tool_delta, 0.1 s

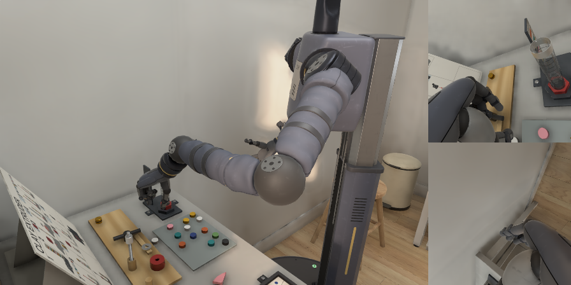R 125 543 1222, -97 -11 -23, -17 95 26, 96, tips 15 -12 123, 21 106 124, 4 106 125, -13 107 122, -28 104 102. L -171 526 813, 0 100 0, 93 0 -36, 18, tips 15 -24 124, 15 -70 126, 6 -43 74, -10 -40 66, -22 -39 60. Base. Camera 638, 0 38 93, 100 0 0

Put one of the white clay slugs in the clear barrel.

Rt500500500 L471509538500500504500i500500500m500500500r500500501l500500500 B500500500
